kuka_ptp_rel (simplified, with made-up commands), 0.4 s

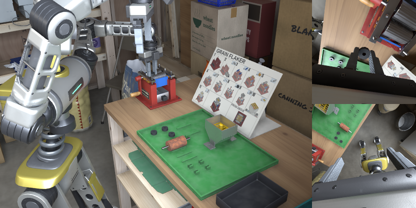R joints 157 -4 -119 61 -19 103 -125, 339 39 506, 0 0 -100, 0 -100 0, 110. L joints 64 113 -65 110 -80 88 141, 250 525 196, 0 -1 -100, 62 78 0, 26. Torso joints 448. Base. Camera 564 -904 817, -18 86 -48, 98 18 -5

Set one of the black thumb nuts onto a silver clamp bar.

R: PTP_REL {A1 0.04, A2 0.00, A3 0.02, A4 -0.07, A5 0.02, A6 0.08, A7 0.00}
L: PTP_REL {A1 -0.94, A2 0.45, A3 -2.17, A4 -5.85, A5 0.38, A6 -1.54, A7 8.71}
L: GRIP(0.2)
